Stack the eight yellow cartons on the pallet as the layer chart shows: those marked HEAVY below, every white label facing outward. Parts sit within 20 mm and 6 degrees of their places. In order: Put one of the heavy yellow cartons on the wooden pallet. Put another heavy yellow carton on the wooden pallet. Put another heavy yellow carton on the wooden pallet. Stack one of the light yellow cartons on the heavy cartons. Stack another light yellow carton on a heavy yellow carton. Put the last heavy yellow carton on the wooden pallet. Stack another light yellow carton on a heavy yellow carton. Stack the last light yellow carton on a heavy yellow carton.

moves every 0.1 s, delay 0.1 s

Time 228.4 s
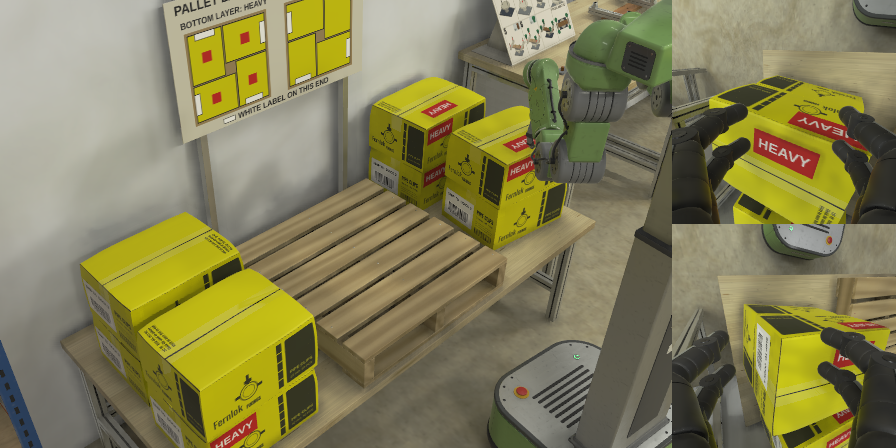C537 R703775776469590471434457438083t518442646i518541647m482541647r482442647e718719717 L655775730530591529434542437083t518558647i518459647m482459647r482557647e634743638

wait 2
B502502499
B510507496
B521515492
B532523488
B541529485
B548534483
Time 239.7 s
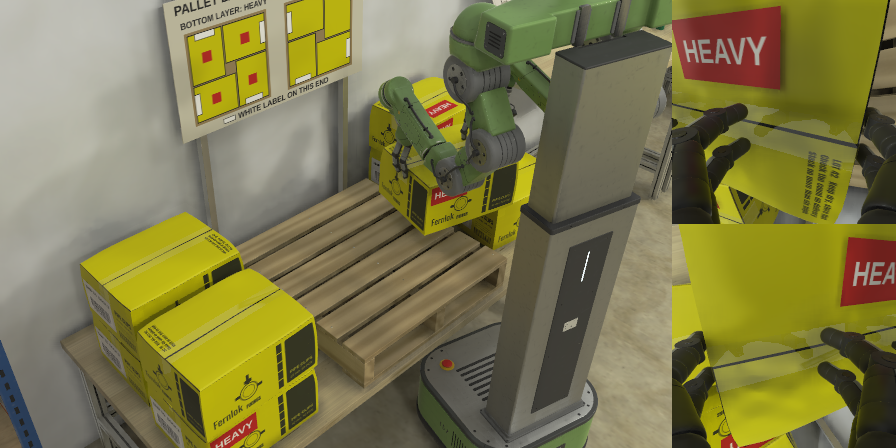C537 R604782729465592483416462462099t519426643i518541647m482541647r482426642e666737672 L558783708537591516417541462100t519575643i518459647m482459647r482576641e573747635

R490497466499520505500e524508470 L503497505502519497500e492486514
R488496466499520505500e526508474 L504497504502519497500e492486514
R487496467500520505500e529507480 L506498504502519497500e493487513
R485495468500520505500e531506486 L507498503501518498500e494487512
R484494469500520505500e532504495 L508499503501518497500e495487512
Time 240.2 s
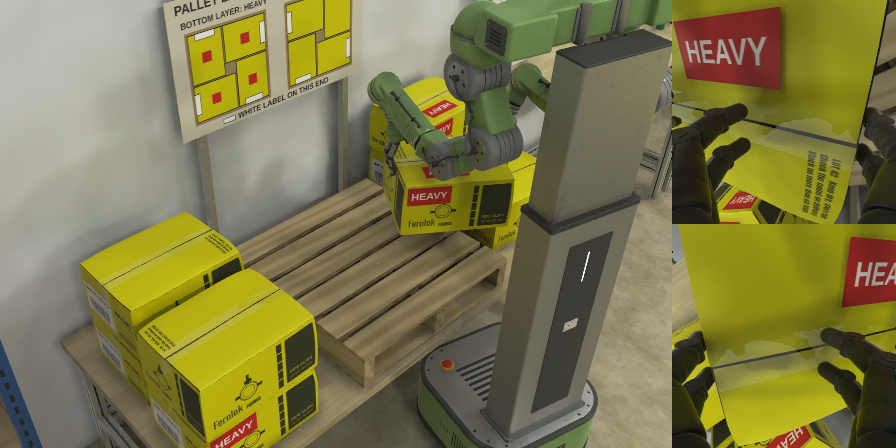C537 R604785713462593496408462492099t519426643i518541647m482541647r482426642e681740658 L554784708541591503409541492100t519575643i518459647m482459647r482576641e569740643

R483493469500520505500e532504505 L509499503501519497500e496488511
R482493470501520506500e530504515 L511500502501519497500e497489511
R480493471501520506500e525507525 L512500501501519497500e499489509
R478494472501520506500e515511534 L512502499501518497500e499488508
R477497472501520506500e503515539 L513506499501518497500e501492503
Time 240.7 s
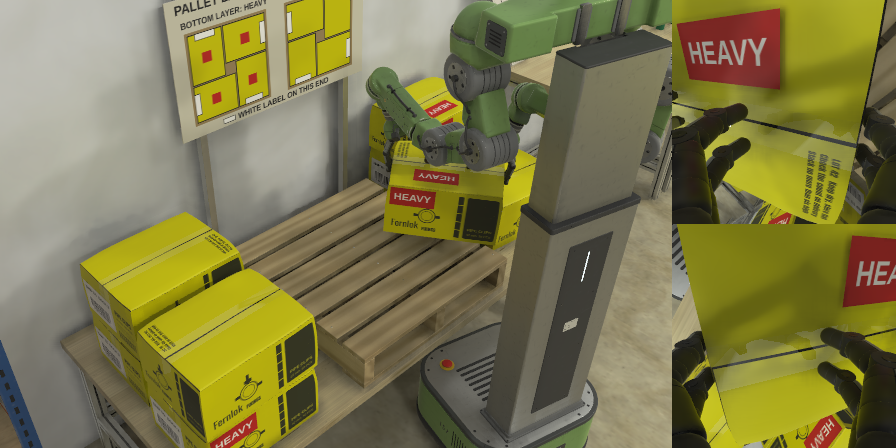C537 R602787697463592510410462522099t519426643i518541647m482541647r482426642e697742666 L553785709539591489412541523100t519575643i518459647m482459647r482576641e566734649

R476500472501521506500e496510524 L514511498500519497500e501499507
R475503472501521505500 L515514497499519497500e502503507
R474505472501521505500 L515516495499519497500e503505506
R473507473501520505500e478507513 L516517493500518497500e505507503
R474509476501520504500 L517519491499518498500e506508501
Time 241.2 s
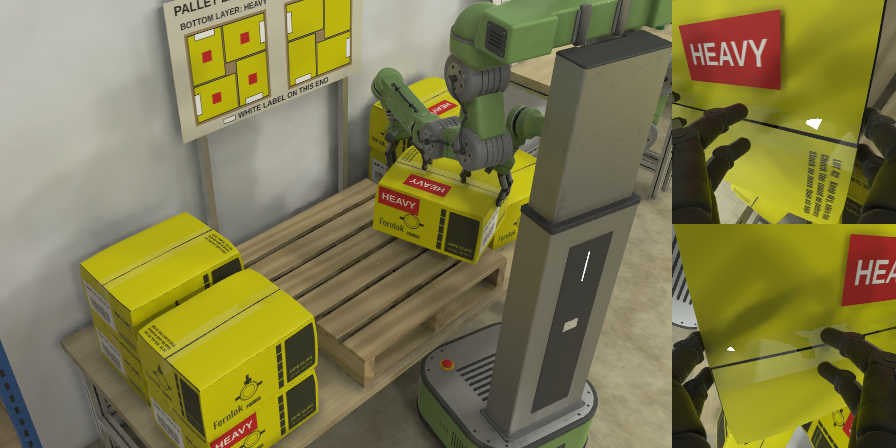C537 R597793682468592523423460550100t519425643i518541647m482541647r482425642e691745682 L555791709533591477424541551101t519576643i518459647m482459647r482577641e566736654

R476513480502518503500e472504500 L517524491499516498500e506511500
R479519485502515503500e479501498 L516532490499513497500e505514499
R484522494501509503500e485498496 L513533490499507497500e503514498
R487520501e490498496 L511531491e502512497
R490514506502502503500 L509525491
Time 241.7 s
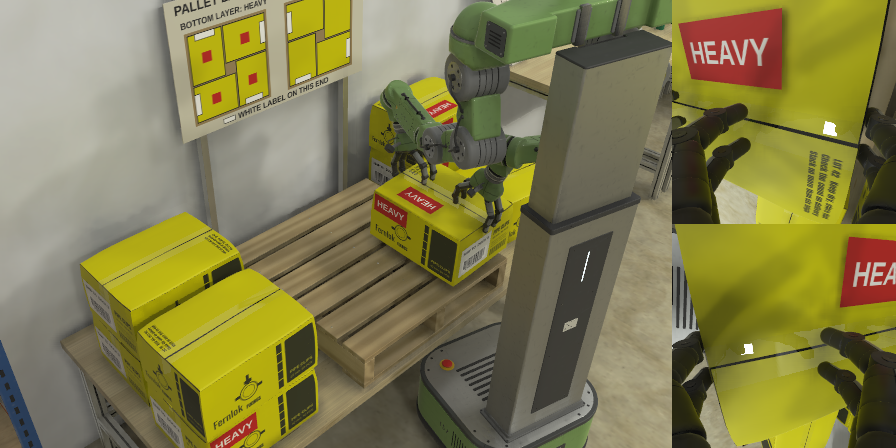C537 R592806673473592529436460566100t519425643i518541647m482541647r482425642e680745683 L557804709528592471438540567102t519577643i518459647m482459647r482577641e567742655

R491508506 L509518490
L509510490
R492499506 L509506489
hold
R492498506
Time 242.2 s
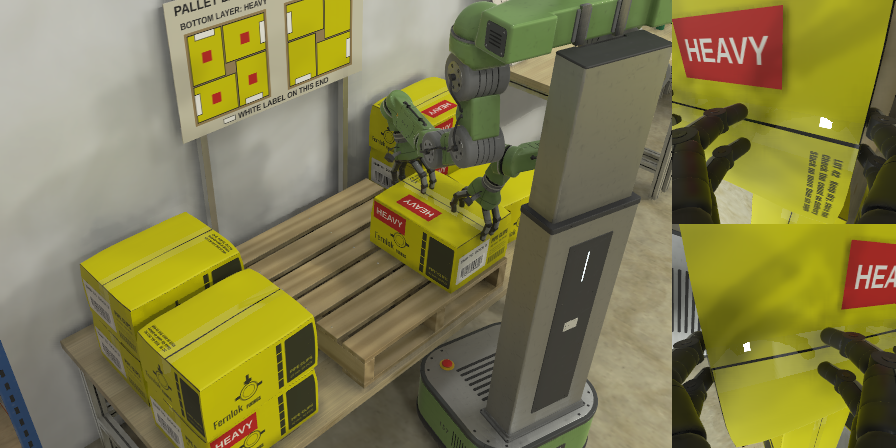C537 R591810673473592528436462567099t519426643i518541647m482541647r482426642e680745682 L557809710527592472437539567102t519577643i518459647m482459647r482577641e567744655

R493498505 L507504490
R498502499 L501508496
R503506493 L494511503
R508509488 L489512508
R510511486t500524501 L487511510
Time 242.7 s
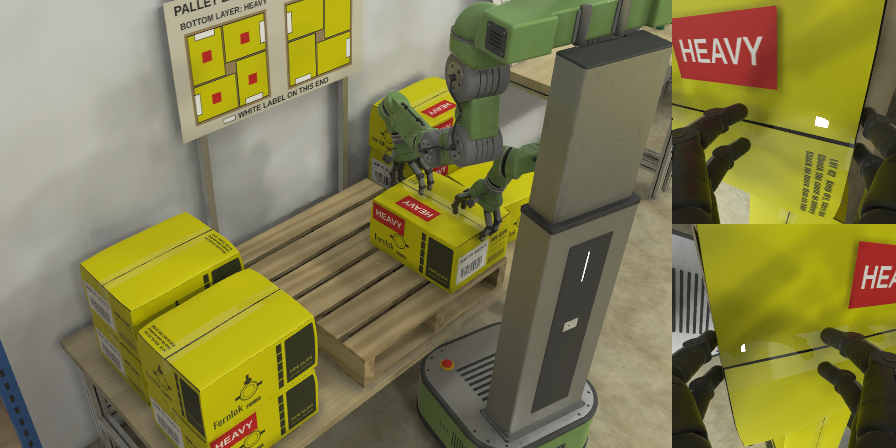C537 R594811670473592528436461566084t519441647i518541647m482541647r482440645e680745684 L554811712528592471438540567090t519565646i518459647m482459647r482566644e564744660

R510506487r500510501 L488507509t500479501
R508497489t500510500 L490499507r500491501
R505481492 L494482503
R503468498501499500500e504500504 L497467501499498500500
R506460510500495500500e516503506 L495459501500494500500
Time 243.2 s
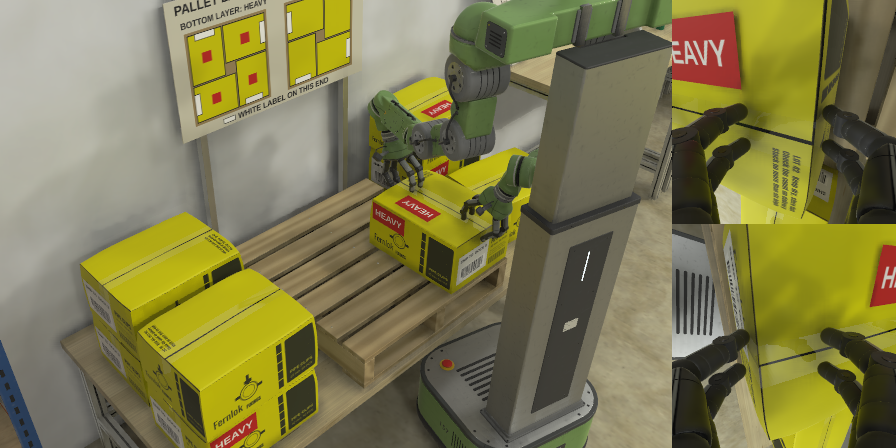C537 R598808665471591530438458566063t518462647i518541647m482541647r482453647e681744687 L549809717529591470438542566066t519541648i518459647m482459647r482546647e561740665

R510461524500490500500e529503506 L490460503499490500500
R513468536501485500500e541503500 L486467506499485500500e489469505
R514477544501482500500e547502487 L484476507499482500500e488472504
R513482547501481500500 L485481505500481499500e489481500
R512483546501482499500 L487482504500481499500
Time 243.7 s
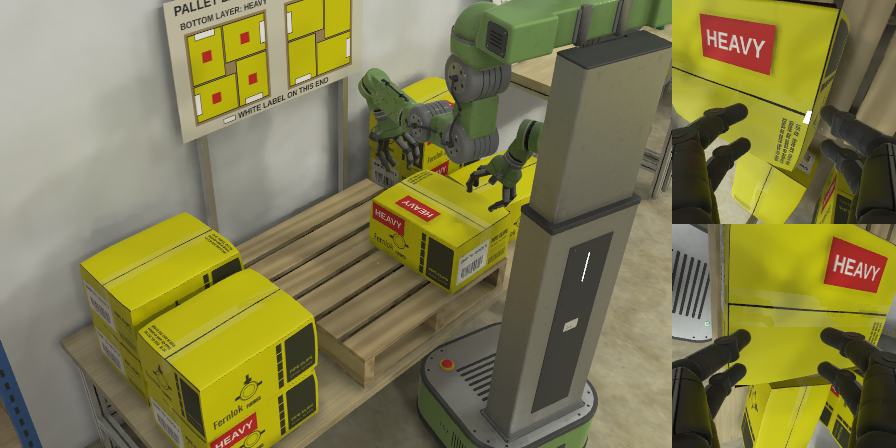C537 R603792681464591522424458550063t518462647i518541647m482541647r482453647e701745683 L543793720535591477424542550065t519540648i518459647m482459647r482545647e557727666

R511483544501482499500 L489482502500482500500
R509483544501482500500 L490482501500482500500
R507483546501482501500 L491483501500482500500
R505482550501481501500 L492483502500481500500
R504482552501481500500 L494483503500481500500
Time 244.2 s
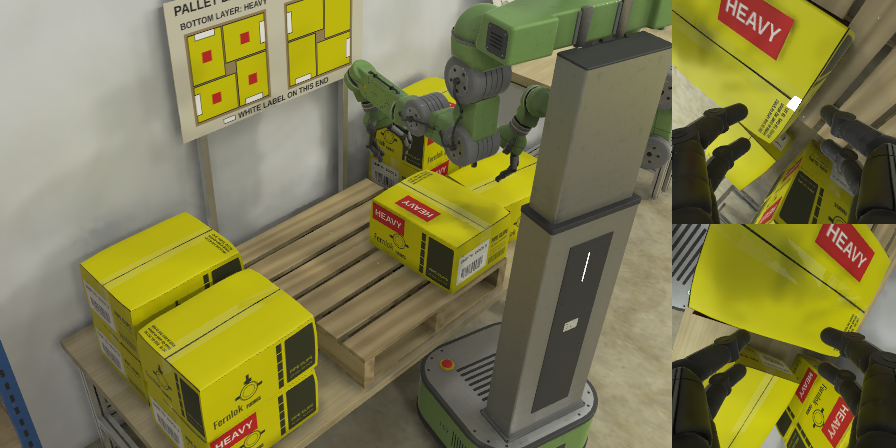C537 R607784704459591509412458523063t518462647i518541647m482541647r482454647e691745654 L538784721541591490412542522065t519540648i518459647m482459647r482545647e554722663

R503482553501481499500 L495482502500481500500e500495491
R501482552501481499500 L498482501499481500500
R500482552501481500500 L500482501500481500500
R499482551501481500500e462508561 L502483500500481499500
R497480551501481500500e468498563 L504481501500481499500e506507489
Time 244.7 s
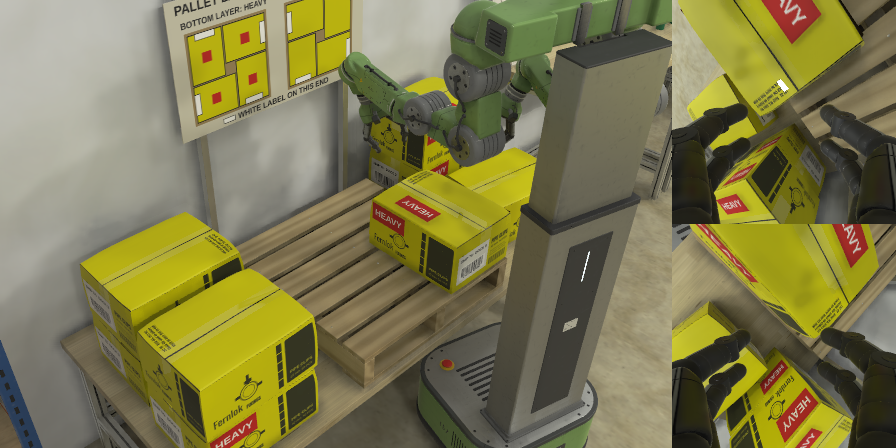C537 R607775730457590495410457491063t518462647i518541647m482541647r482453647e665747673 L536775723542591505410542491065t519540648i518459647m482459647r482545647e556720657

R495481551501481499500 L505481501500481500500e507511489
R493481549500481499500e486484534 L506481502500481500500e508509490
R496482549501482500500e489489529 L511483506500482499500e507508494
R501481551500484499500e491491529 L517482514500485499500e506508501
R510479551499489499500e491489533 L523480525500490500500e503505511
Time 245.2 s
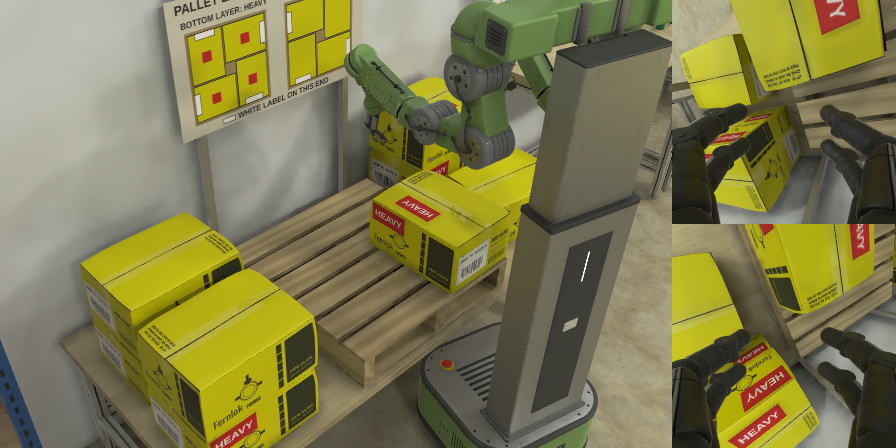C537 R605766756460590484418457461063t518462647i518541647m482541647r482454647e654737703 L540766726538590519418543461065t519540648i518459647m482459647r482545647e560725653

R520481549498494499500 L527482535500495500500
R528482546 L531483541500498499500
R532484543500500499500 L532483542
R532485541 L532483542
R532484541 L532482542
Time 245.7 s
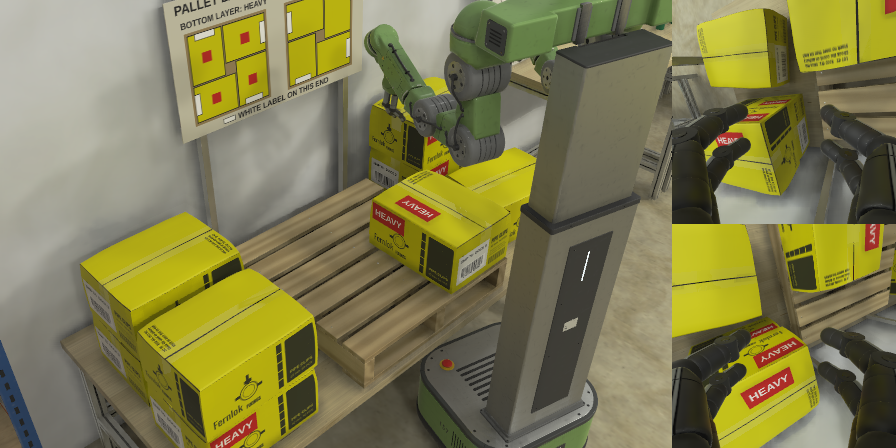C537 R617756781463590478422457455063t518462647i518541647m482541647r482454647e655719723 L554757745537590520421543455065t519540648i518459647m482459647r482545647e561721666

R531484541 L531483542
R531484541 L531483542
R528486537 L528485538
R524488532 L524486533
R516492520 L516491520
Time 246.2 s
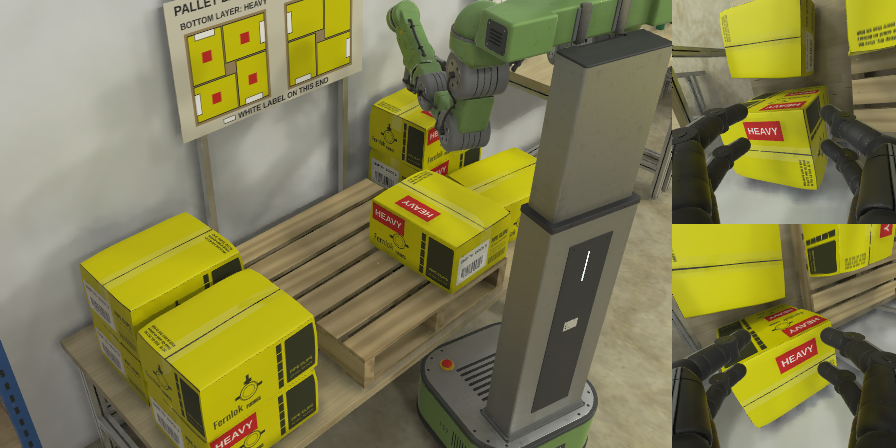C537 R632749802463590478422457456063t518462647i518541647m482541647r482454647e660707741 L570749767538590520421543455065t519540648i518459647m482459647r482545647e564712683

R506496507 L506495507
hold
hold
hold
L500500499
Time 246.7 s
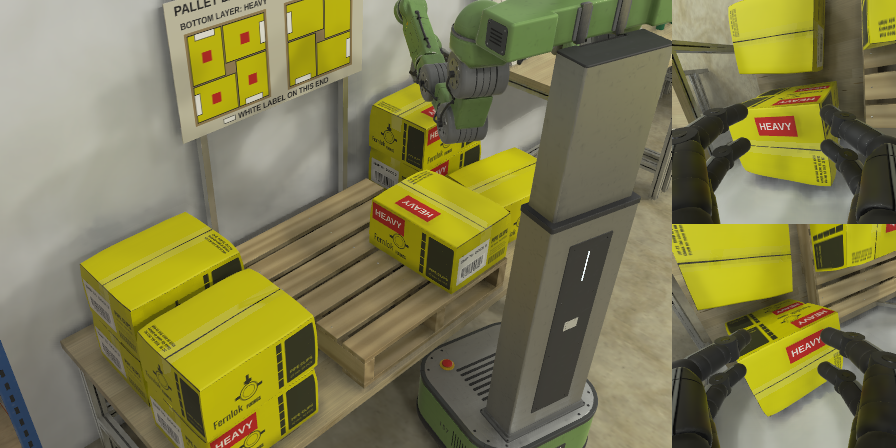C537 R635747806463591479421458456063t518462647i518541647m482541647r482454647e661706743 L572747771538590521421543456065t519540648i518459647m482459647r482545647e565712685

hold
R500501500 L500501500
hold
hold
hold
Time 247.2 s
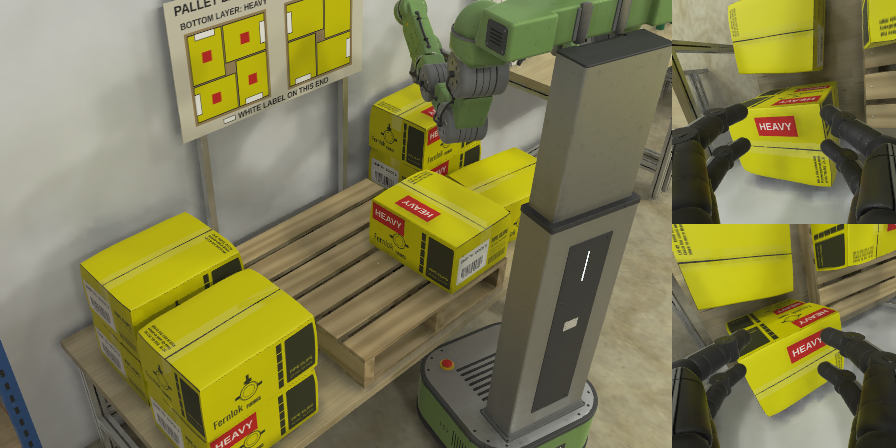C537 R635748807463591479421458456063t518462647i518541647m482541647r482454647e661706744 L573748771537590521421543456065t519540648i518459647m482459647r482545647e565712685

hold
R500500498 L500500499
R500504498e499505502 L500504499e500504502
R500511498e499512502 L500511498e500512502
R499519498e499520502 L500519498e500519501
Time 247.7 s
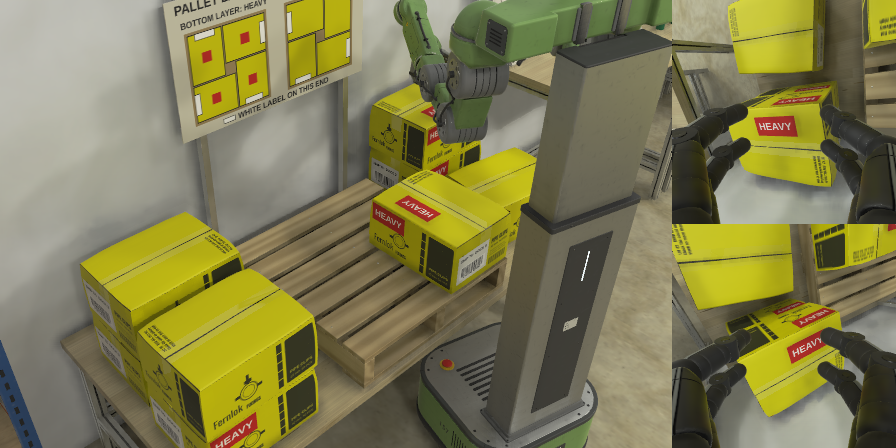C537 R635749807463591479421458456063t518462647i518541647m482541647r482454647e661709744 L573749771537590521421543456065t519540648i518459647m482459647r482545647e565714685

R499525498e499525502 L499526498e500523501
R499526499e499527502 L499527499e500525501
R500524498e500525502 L499525498e500524502
R500520498e500522502 L500521498e500522502
R500519498e500521502 L500519498e500520502
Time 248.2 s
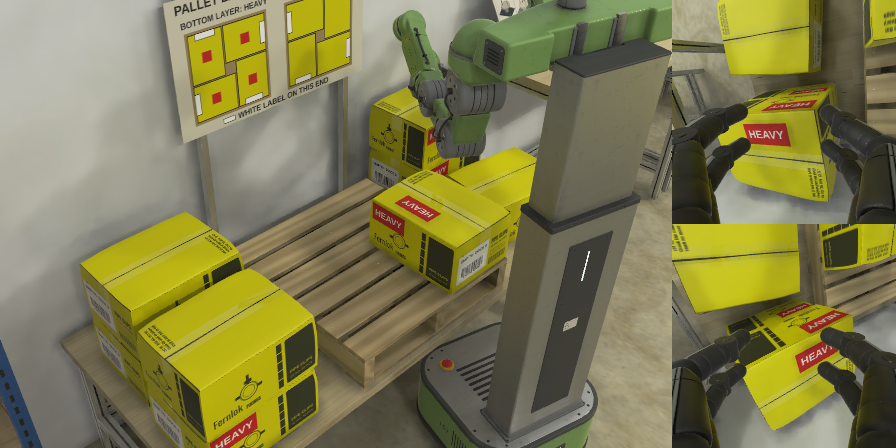C537 R635762807463591479421457456063t518462647i518541647m482541647r482454647e661721744 L572762771538590521421543456065t519540648i518459647m482459647r482545647e565726685

R500519498e499521502 L500519498e500520502
R500519498e499521502 L500519499e500520502
R500519498e499521502 L499520499e500521502
R499518498e499519502 L499518499e500520502
R499513498e499515503 L499513498e499516503
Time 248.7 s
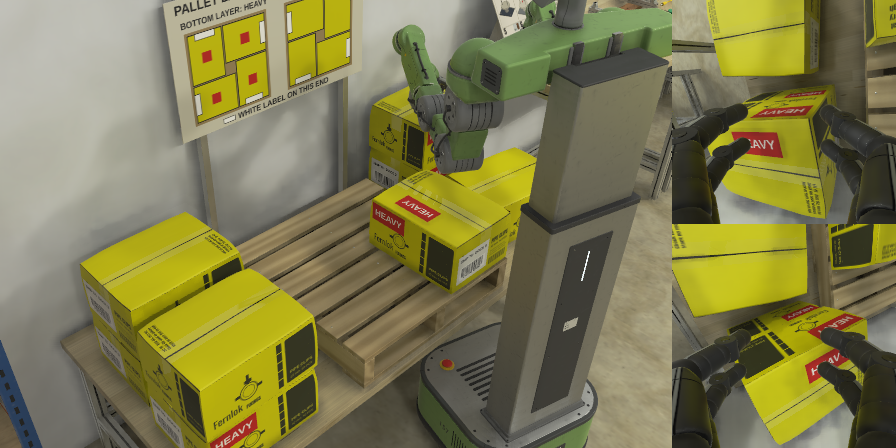C537 R635773807463591479421458456063t518462647i518541647m482541647r482454647e661732744 L572773771537590521421543456065t519540648i518459647m482459647r482545647e565737685

Re499508503 L500506498e499509503
Le500503503
R500498498
L500499498
hold
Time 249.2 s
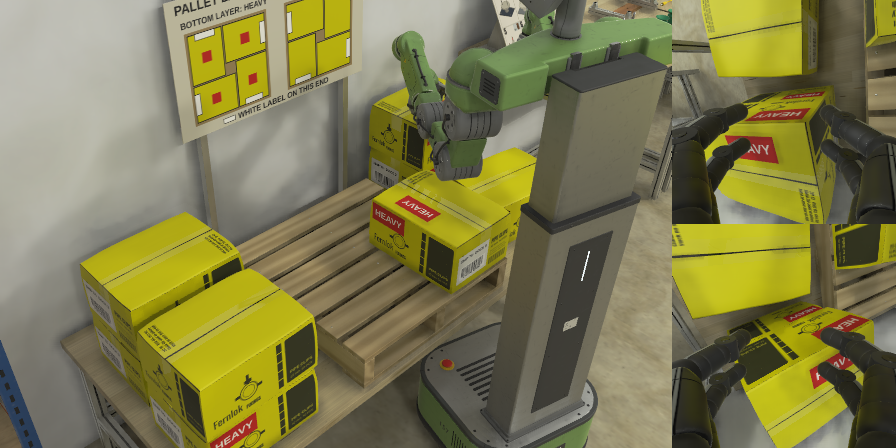C537 R635775807463591479421458456063t518462647i518541647m482541647r482454647e661734744 L572775771537590521421543456065t519540648i518459647m482459647r482545647e565739685

hold
B505495505
B514485514
B524474524
B532465531
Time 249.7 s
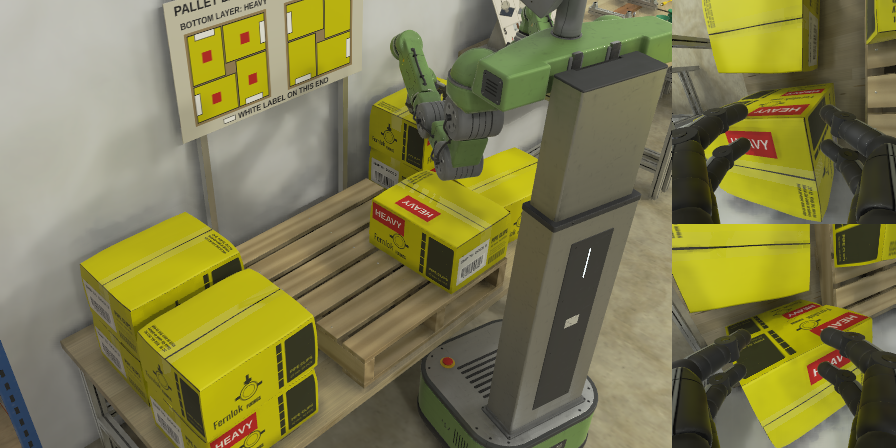C537 R630774812464591479422458453063t518462647i518541647m482541647r482454647e659734752 L569774775537590523423543453065t519540648i518459647m482459647r482545647e565739690

B539459537
B543455541
B545454543
B543455542
B539458539
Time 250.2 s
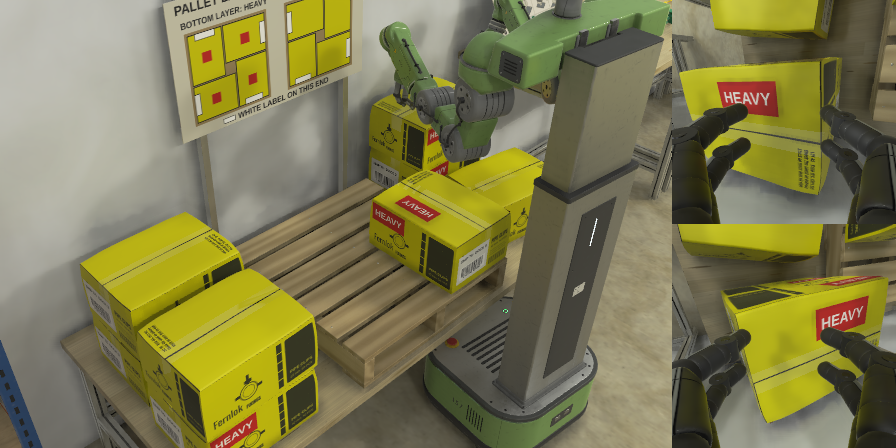C537 R614776842467590473430457442063t518462647i518541647m482541647r482454647e651734785 L559775796533590527431543442065t519540648i518459647m482459647r482545647e567739710

B533465533
B525473525
B516484515
hold
hold
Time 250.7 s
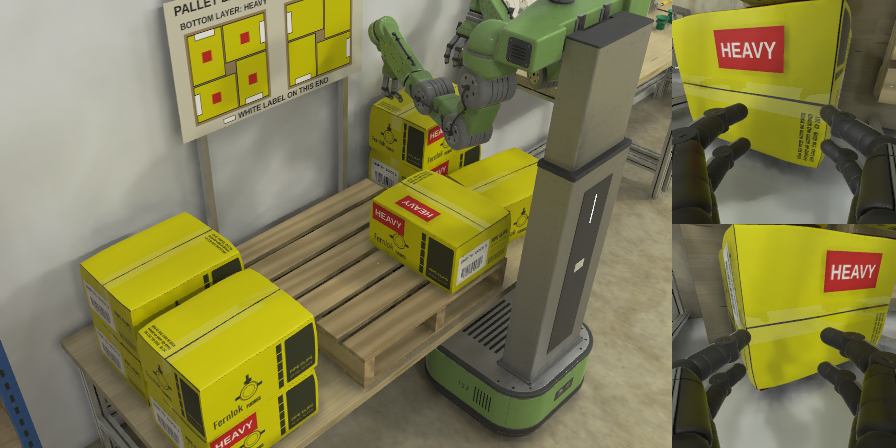C537 R602776857469590470435457437063t518462647i518541647m482541647r482454647e644734801 L551775807531590530435543437065t519540648i518459647m482459647r482545647e566740720

hold
hold
hold
hold
hold
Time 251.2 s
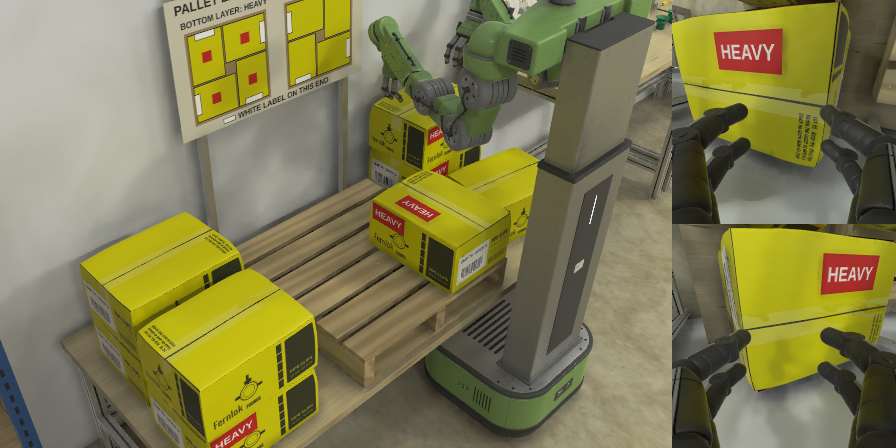C537 R603776856469590470435457437063t518462647i518541647m482541647r482454647e644734801 L552775806531590530435543437065t519540648i518459647m482459647r482545647e566739720

hold
hold
hold
R502511499 L499511498
R503523500e501514500 L498524497
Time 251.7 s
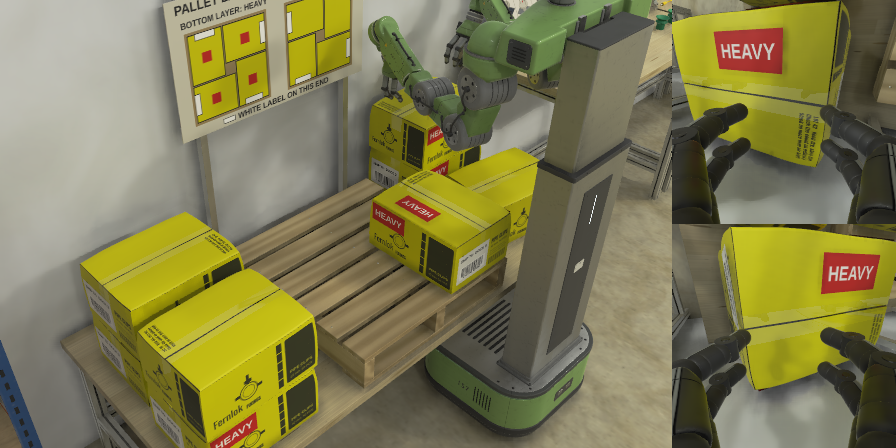C537 R603777856469591471435458437063t518462647i518541647m482541647r482454647e644735801 L551776805531590530435543437065t519540648i518459647m482459647r482545647e566740720

R503533499e501518499 L499534497e500511498
R501534499 L500535498
R500533498e500518498 L501533498500500501500
R500530498 L501531498
R501525498 L500525499
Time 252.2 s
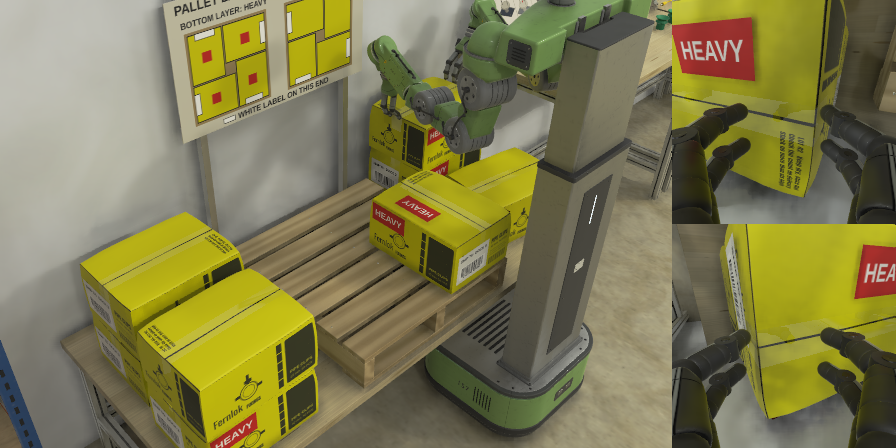C537 R604794856469590470435457437063t518462647i518541647m482541647r482454647e645744800 L551794805531591529435542437065t519540648i518459647m482459647r482545647e567748718

R500519497 L501520500
R494512493 L505512503
R489506488e497504497 L510505508e502507507
R486499485 L513500510
R484497483 L516497513
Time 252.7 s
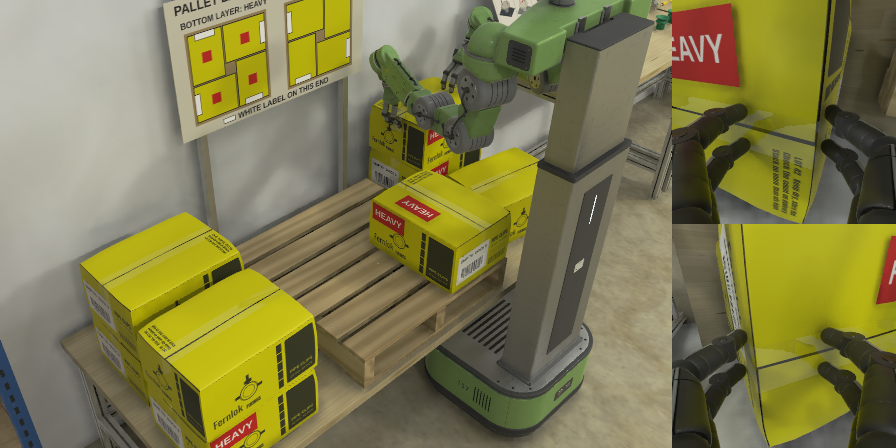C537 R601799853470591471435458437071t518454647i518541647m482541647r482453647e644748798 L553799807530591529434541437072t519547647i518459647m482459647r482549647e568751720

R480496480 L521495518t500492500r500497500
R477495478 L525494521t500488501
R480497481 L522495517
hold
hold
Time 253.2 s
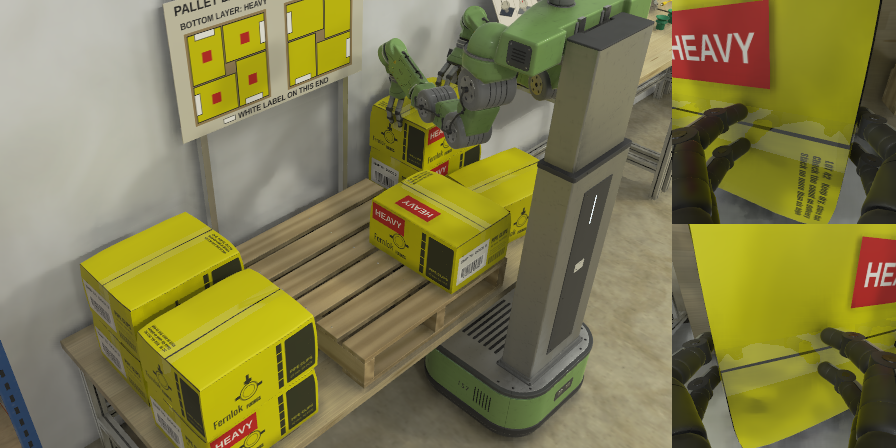C537 R596798848472592473434461436093t518432644i518541647m482541647r482431643e642748793 L558798812527593526433537435094t519570644i518459647m482459647r482570643e570748724

hold
R489495490 L512492508
R489489490 L512487508
R490481491 L511479507
R490472491e497488501 L511469507
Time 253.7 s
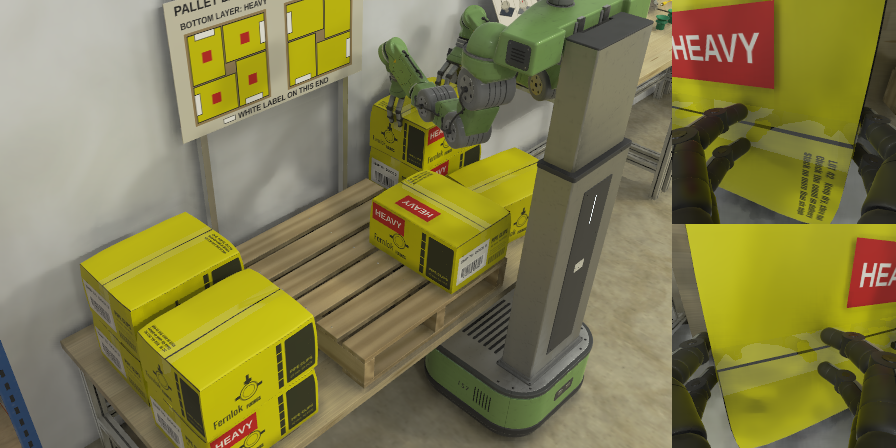C537 R596796848472592472434460437096t518430644i518541647m482541647r482429643e642747793 L558797812528592525434538436097t519572644i518459647m482459647r482572643e570747724

R490467491 L511462506
R490468490 L511462506
R490478490 L511472506
R490488491
R489494492
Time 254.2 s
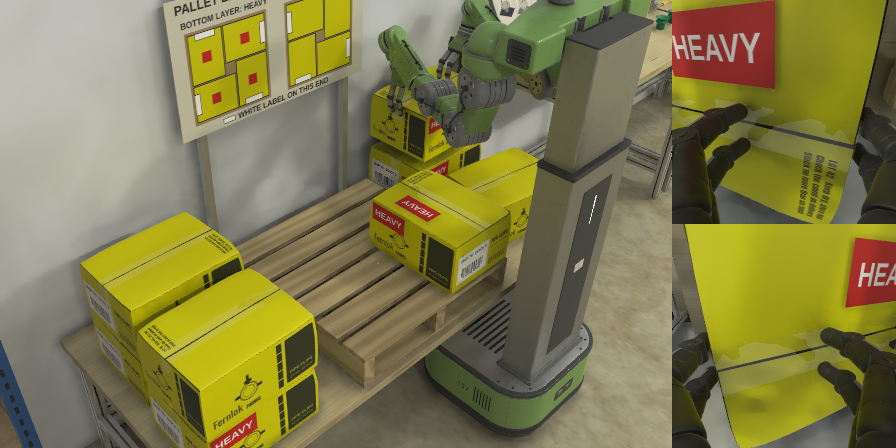C537 R596786848472592472434460437096t518429644i518541647m482541647r482429643e642741794 L558787812529592527434539436097t519572644i518459647m482459647r482572643e569743724

hold
hold
R490490491e496493500 L511485506e501497505
R490486491e496489500 L511481506e501492505
R490480491e496485500 L511475506e501484505
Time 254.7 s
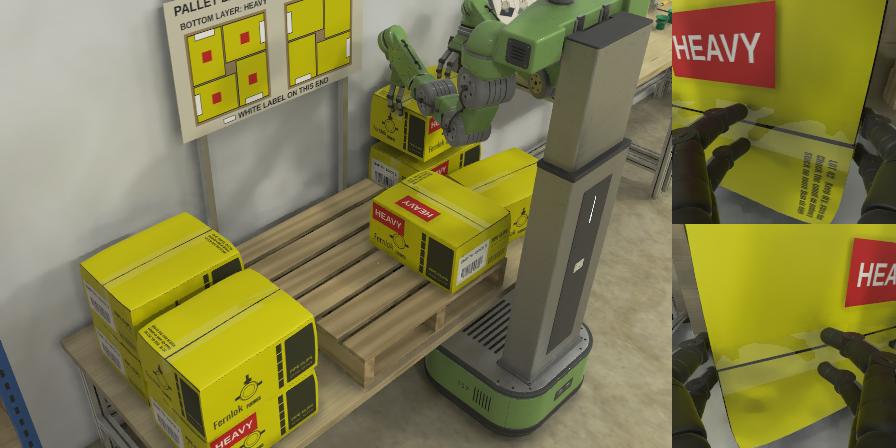C537 R596785848472592471434460437096t518429644i518541647m482541647r482429643e642739794 L558786812529592527434539436097t519572644i518459647m482459647r482572643e569742724

R490475491e496481501 L511471506e501479505
R489471491e496477501 L511466506e501476505
R490467491e496474501 L511462506e501473505
R490467491e496474501 L511462506e501472505
R490468491e496475501 L511464507e501472505
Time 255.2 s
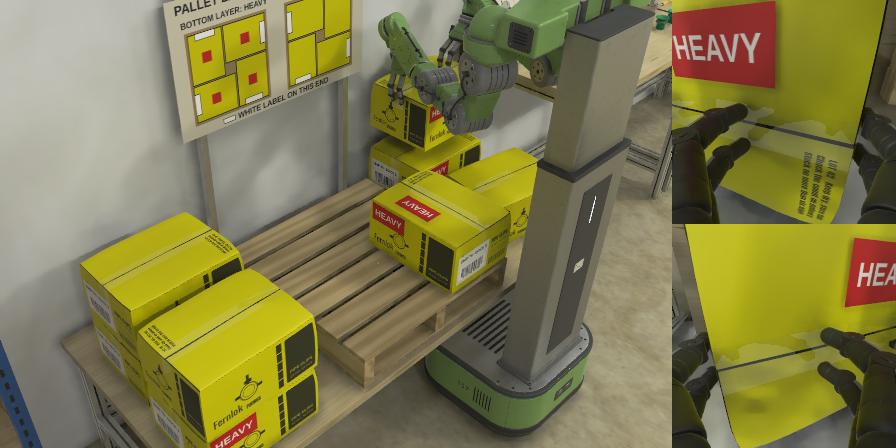C537 R596773848472592472434460437096t518429644i518541647m482541647r482429643e642727794 L558774812529592527434539436097t519572644i518459647m482459647r482572643e569731724

R489471491e496476501 L511466506e501473505
R489470491e496475501 L511465506e501473505
R489470491e496475501 L511465506e501473505
R490470491e496476501 L511465506e501473505
R490471491e496476501 L511466506e501474505
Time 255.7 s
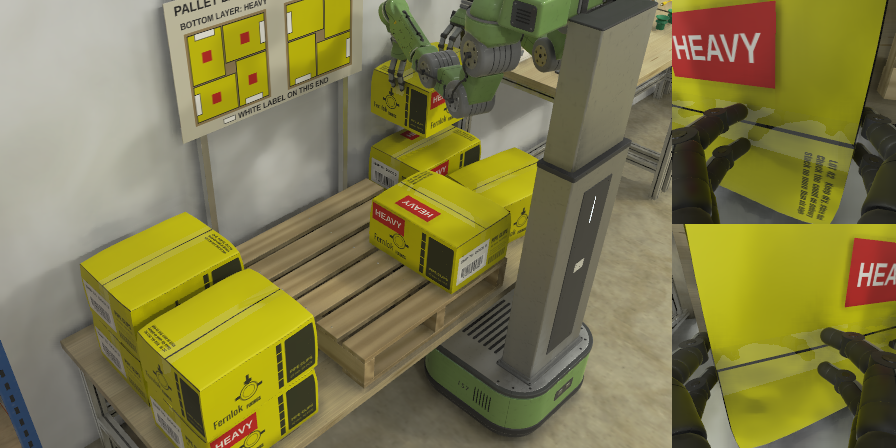C537 R596760848472592472434460437096t518429644i518541647m482541647r482429643e642715794 L558761813529592527434539436097t519572644i518459647m482459647r482572643e569719724

R490471491e496476501 L511466506e501474505
R490470491e496476501 L511466506e501474505
R490472491e496478501 L511467506e501474505
R490473491e496478501 L511468506e501475505
R490473490e496478501 L511468506e501476505
